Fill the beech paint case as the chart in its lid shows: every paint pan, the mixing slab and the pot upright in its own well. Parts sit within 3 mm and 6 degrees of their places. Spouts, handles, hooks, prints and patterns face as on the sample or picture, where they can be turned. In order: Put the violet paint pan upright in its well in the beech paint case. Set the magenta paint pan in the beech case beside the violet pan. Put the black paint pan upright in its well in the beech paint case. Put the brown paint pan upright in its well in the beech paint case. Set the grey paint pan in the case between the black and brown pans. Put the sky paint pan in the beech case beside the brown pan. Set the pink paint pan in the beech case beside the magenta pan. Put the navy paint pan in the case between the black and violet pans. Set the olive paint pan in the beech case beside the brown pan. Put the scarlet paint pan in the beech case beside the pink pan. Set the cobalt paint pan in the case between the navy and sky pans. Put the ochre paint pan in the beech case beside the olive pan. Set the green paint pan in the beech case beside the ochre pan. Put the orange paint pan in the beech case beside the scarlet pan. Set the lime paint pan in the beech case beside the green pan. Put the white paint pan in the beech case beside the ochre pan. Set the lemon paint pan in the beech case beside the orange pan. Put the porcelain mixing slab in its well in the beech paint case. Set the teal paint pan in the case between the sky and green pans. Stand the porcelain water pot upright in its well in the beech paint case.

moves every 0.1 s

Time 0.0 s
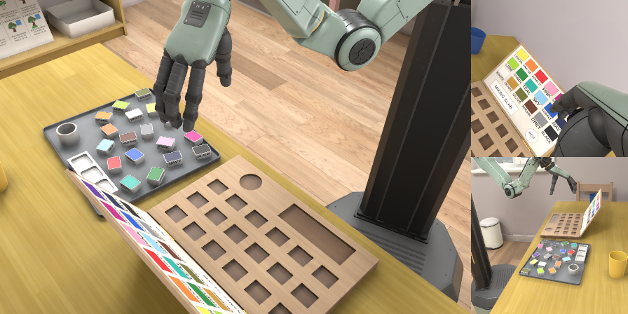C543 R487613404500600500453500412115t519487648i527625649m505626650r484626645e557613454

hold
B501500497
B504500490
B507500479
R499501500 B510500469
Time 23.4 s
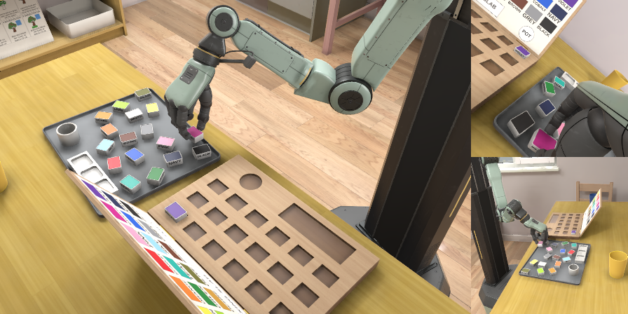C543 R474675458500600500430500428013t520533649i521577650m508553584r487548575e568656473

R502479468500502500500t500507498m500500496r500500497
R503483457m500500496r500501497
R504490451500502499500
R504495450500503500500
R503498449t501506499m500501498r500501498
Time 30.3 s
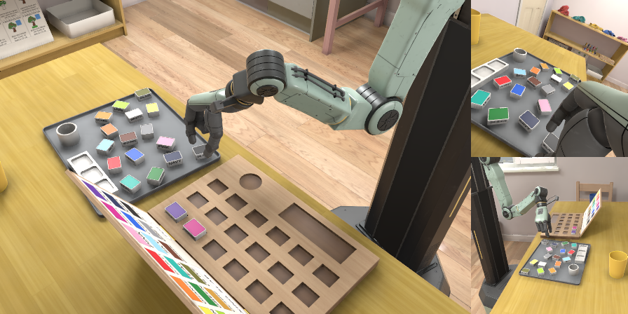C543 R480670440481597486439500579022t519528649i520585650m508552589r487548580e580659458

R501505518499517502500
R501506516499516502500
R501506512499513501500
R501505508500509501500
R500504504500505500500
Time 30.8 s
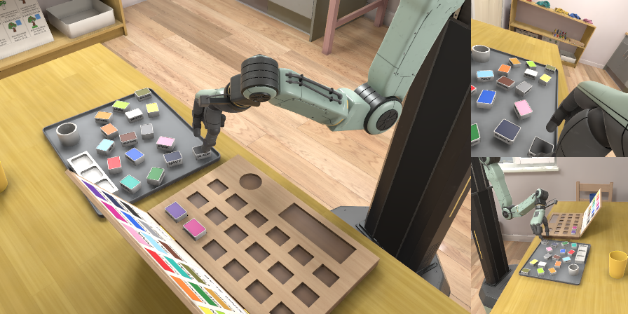C543 R480673448475596489462500593022t519528649i520585650m508552589r487548580e580659458

R500503501500503500500
hold
hold
hold
R500506500
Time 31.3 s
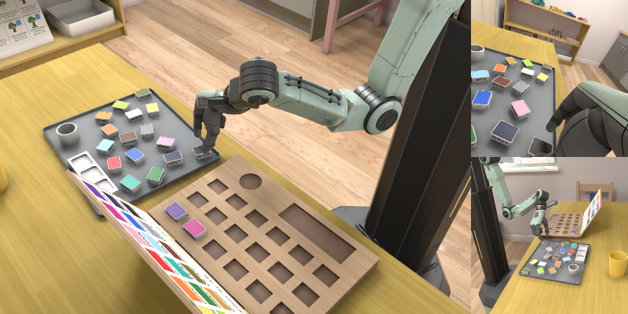C543 R480674448474596490465500594022t519528649i520585650m508552589r487548580e579659458

R500513500
R500514500
R500511500
R500508500
R500505500
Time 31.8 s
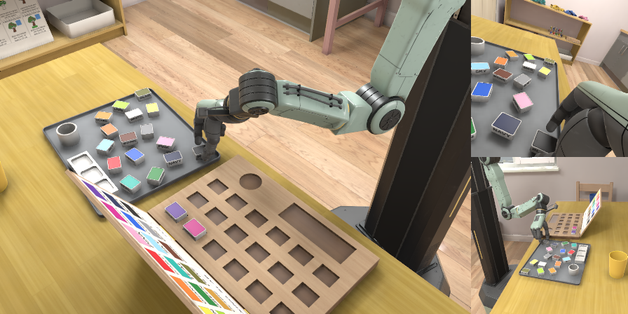C543 R480680448474596490465500594022t519528649i520585650m508552589r487548580e581659459

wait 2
Rt500502500i500498500
Rt500505500i500495500
Ri500495500
Rt500505500i500495500
Rt500504500i501494500
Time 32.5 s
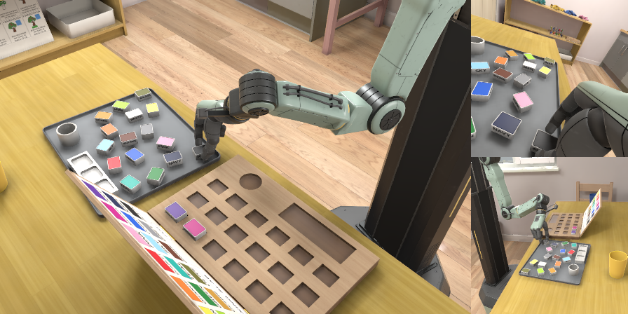C543 R480680448474596490465500594015t519533649i520580650m508552589r487548580e582659459

Rt500504500
Rt500502499i500497499
Rt500506498i500494498m500500497r500500497
R500499500m500500496r500500496
R500496500500499500500t501507499i501493499
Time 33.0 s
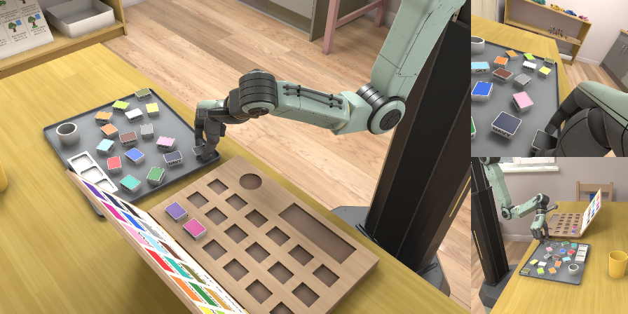C543 R480680448474596490465500594013t519534648i520578650m508553587r487549577e582659459

R500492500500498500500t501507499m500500496r500500496
R500491500500495500500m500500496
R500492499500490500500m500500496r500500497
R501491498500486500500m500500496r500501497
R502490496500484500500
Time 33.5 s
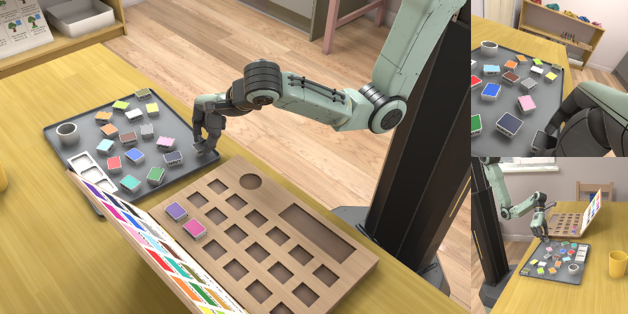C543 R480676447476596487451500587012t520534649i521578651m508553581r487549573e583660460

R502491493500483500500m500500497r500501497
R502493492500482500500
R503494491500482500500m500501498r500501498
R503494491500482501500
R503495491499483501500
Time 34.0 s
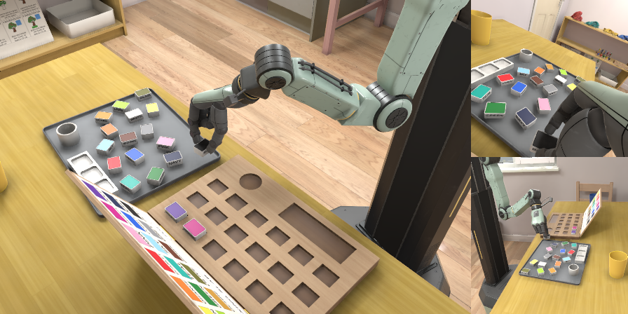C543 R481672443482596480425500566013t520534649i521578651m508554578r487550569e588660463

R503496490499483500500
R502496489500482500500
R502497490500482500500
R503498490500483500500
R503498489499483500500
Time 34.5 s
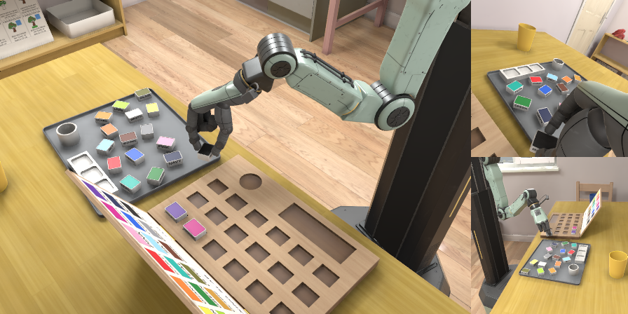C543 R483670437490596475407500538013t520534649i520578651m508554578r487551569e589661464

R503499489499482500500
R503499489500482500500
R503500489500483500500
R502500489499483500500
R502500489499482500500
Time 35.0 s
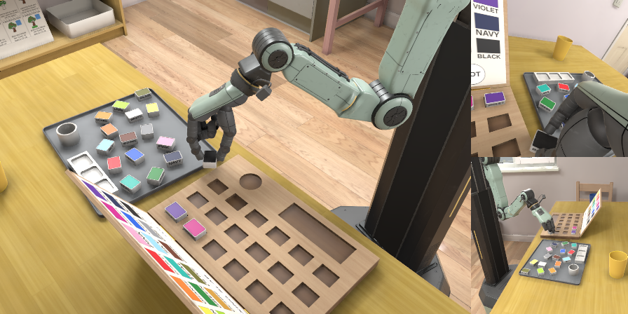C543 R485670430499596473400500505013t520534649i520578651m508554578r487551569e588661465

R503500489500482500500
R503501489500483500500
R503501489500483500500
R503501489499482500500
R502501489499482500500
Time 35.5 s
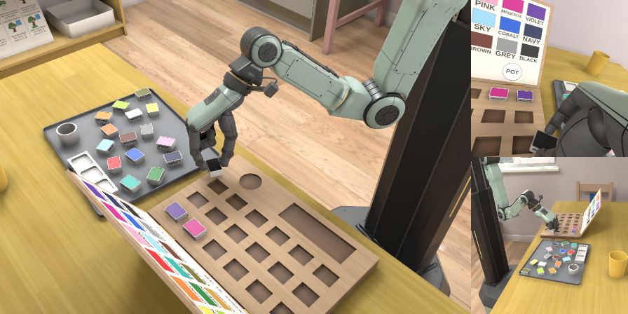C543 R487670425507596474403500474013t520534649i520578651m508554578r487551569e584660465

R502501489500483500500
R503502488500483499500
R503502488500483499500
R502502490500485500500
R501503493499488500500
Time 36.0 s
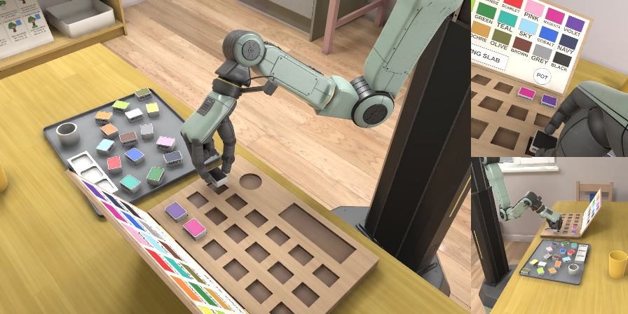C543 R489671418516596478418500442013t520534649i521578651m508554578r487551569e576658464

R502505496499492500500
R501505499500496500500
R500504500
hold
hold
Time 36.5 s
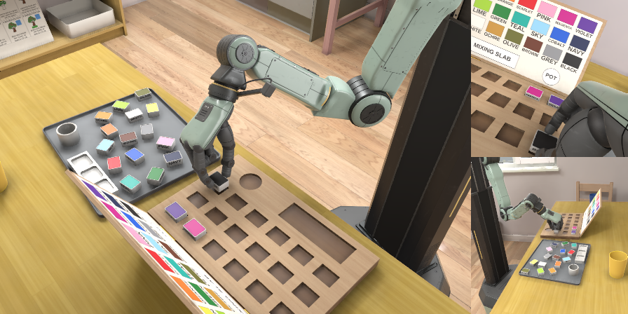C543 R489673417518596479423500436013t520534649i520578651m508554578r487551569e575658464

hold
R499502500
R499504500
R499504500
R500504500
R500506500
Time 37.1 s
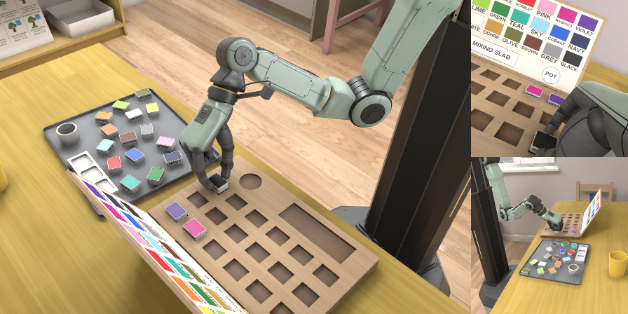C543 R489675417518596479423500436013t520534649i520578651m508554578r487551569e576658464

R500507500
hold
hold
R500501500t501505499i500495499
Rt500502500i500498500
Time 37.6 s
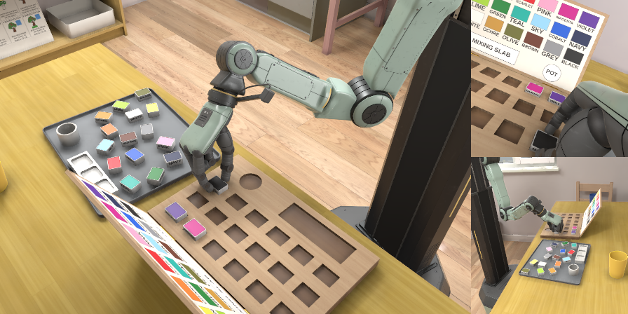C543 R489677417518596479423500436013t520534649i520578651m508554578r487551569e576658464

Rt500499500i500501500
hold
Rt500499500i500501500
Rt500498500i500501500
Rt500496500i500503500
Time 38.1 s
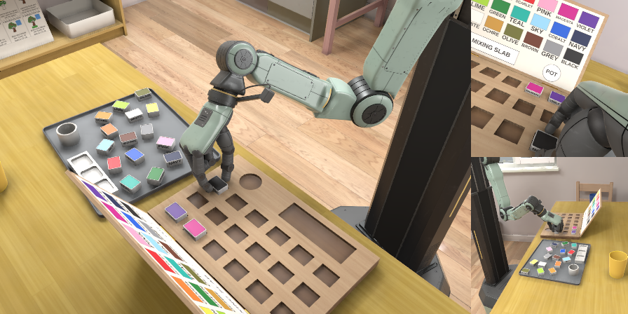C543 R489677417518596479423500436015t520532649i520580651m508554578r487551569e576658464

Rt500493500i499507499m500500502r500499503
Rt500493500i499507499r500499506
Rm500498509r500498507
Rt499495500i499500500m500499509r500499507
R501496500i500498500m500499508
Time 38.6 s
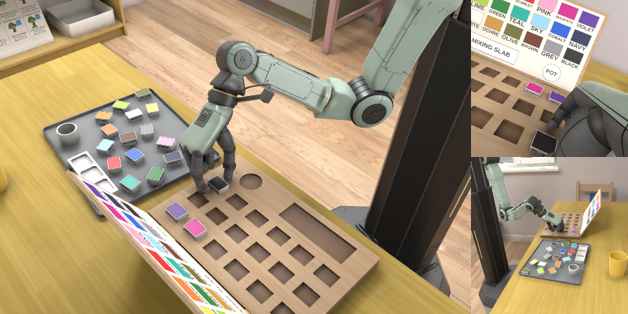C543 R489677417518596479423500436024t520526648i519586650m508552586r487548577e576658464

R500492501500501500500m500500503r500500503
R497489503500505501500t499502500m500500502r500500502
R493488505501510501500t500504500i500498500r500500501
R489489508502514501500t501508499i501495499m500501498r500500497
R486490511502516501500t500502500i500499500m500501501r500500501
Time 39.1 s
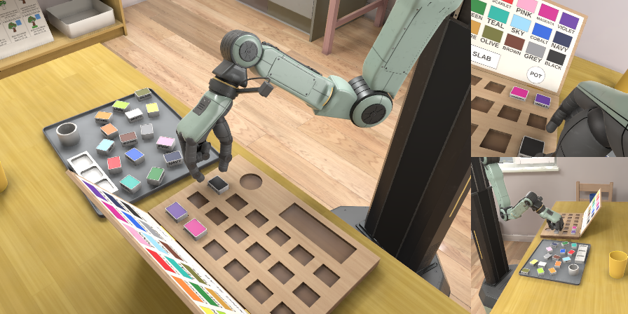C543 R485671420513597478413500450019t520529648i520582649m508552588r487549578e576658464

R484492513502517501500t500502500i500498500m500500501r499500500
R483494514503517501500t500498501i500502501r500500502
R482495513503517502500i500501500
R482496513503518502500t500499500
R482498514503518501500
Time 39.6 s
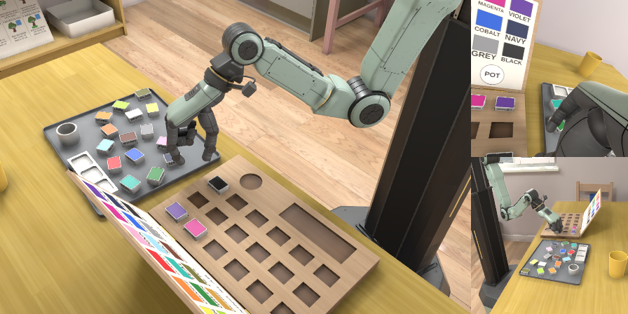C543 R475668428504598480402500481021t519528649i520584650m508552589r487548580e574658463

R482499514503518500500
R482500513503518500500
R482500513503517501500
R482500514503517501500
R482500514503518500500
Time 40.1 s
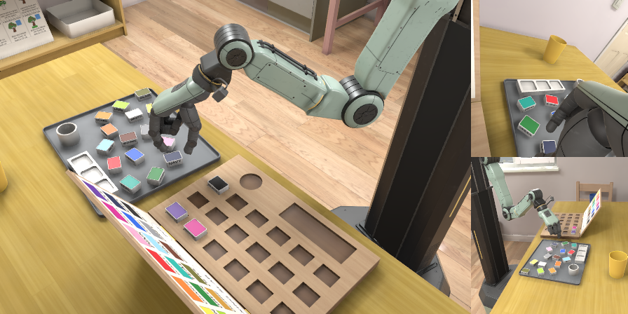C543 R465668436498599484401500515021t519528649i520584650m508552589r487548580e570656461

R482500513503518499500
R482500513503517499500
R481500513503517500500
R482500514503518500500
R482500514503518499500
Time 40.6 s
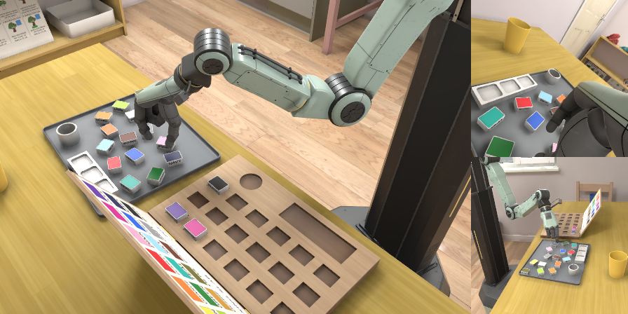C543 R455668443495599490412500548021t519528649i520584650m508552589r487548580e561653458

R481501513503517499500
R481501513503517499500
R482501513502517498500
R481502513502517498500
R481503514502518498500
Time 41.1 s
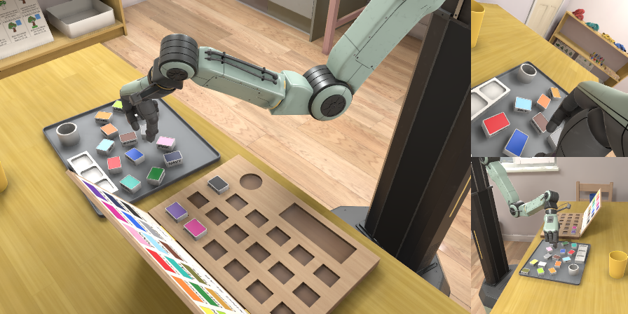C543 R444669451496600496432501574021t520528649i520584650m508552589r487548580e548646454

R481503514502518498500
R482503513502517498500
R483505512502516498500
R484506511502515499500
R488506509501512499500
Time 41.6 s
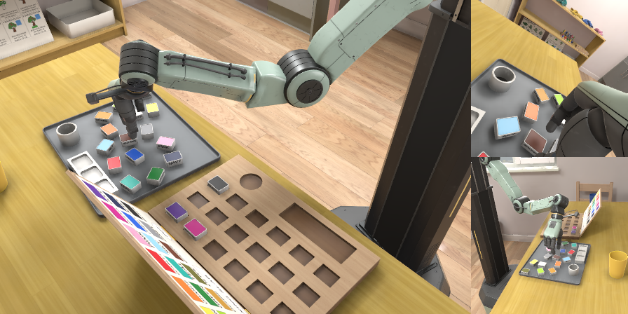C543 R435672457499600499456500590021t520528649i520584650m508552589r487548580e534635452

R493505506501509499500
R497504503501505500500
R499502501500502500500
R500501500
hold
hold
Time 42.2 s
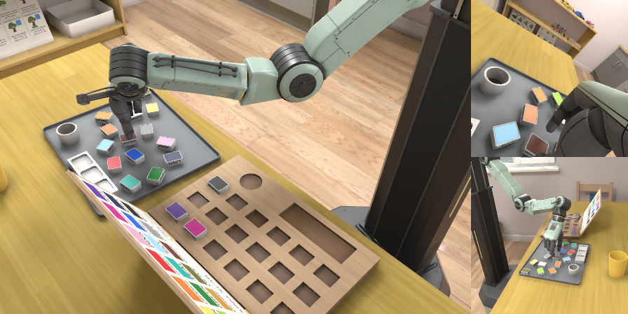C543 R433674459500600500465500594021t519528649i520584650m508552589r487548580e531631451

R500506500
R500512500
R500513500
R500511500
R500508500
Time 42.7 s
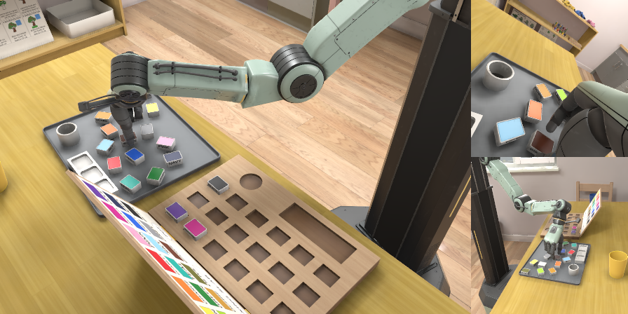C543 R433678459500600500464500593021t520528649i520584650m508552589r487548580e531632452

R500505500
hold
hold
Rt500502500
Rt500505500i500496500
Ri500493500
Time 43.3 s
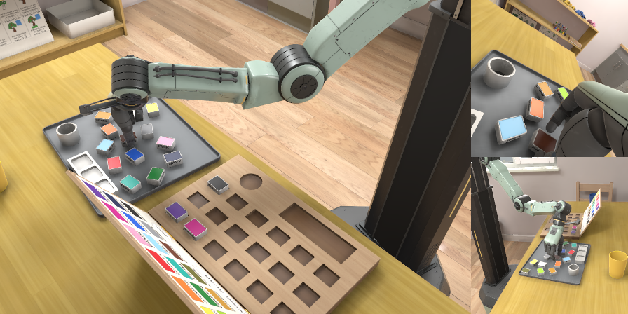C543 R433680459500600500464500593017t520531649i520582650m508552589r487548580e531632452

Rt500504500i500496500
Rt500504500i500496500
Rt500501500i500499500
Rt500504499i501495499m500500498r500500498
Rt500505499i501494499m500499496r500500496
Rt500506499i501493499
